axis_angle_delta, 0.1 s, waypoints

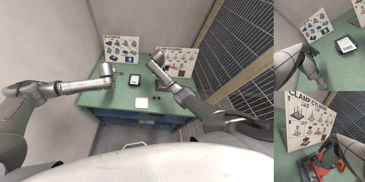R 727 -345 166, 0 0 -100, 34 -94 0, 17, tips 15 28 134, 17 74 135, 7 47 80, -11 44 71. L 643 82 208, 0 0 -100, -100 0 0, 104, tips 9 10 133, 25 -112 135, 6 -113 135, -11 -113 131. Base. Camera 129 -12 755, 57 -9 -82, -16 -99 0

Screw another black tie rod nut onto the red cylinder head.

right position: -0.1 0.0 -1.1; rotation: -0.75 0.43 0.51 0.2; gripper: 1.6; thumb: 0.0 0.2 0.0; index: 0.0 0.0 0.0; middle: 0.0 0.0 0.0; ring: 0.0 0.0 0.0
left position: 0.0 0.0 0.0
base: 0.0 0.1 0.0
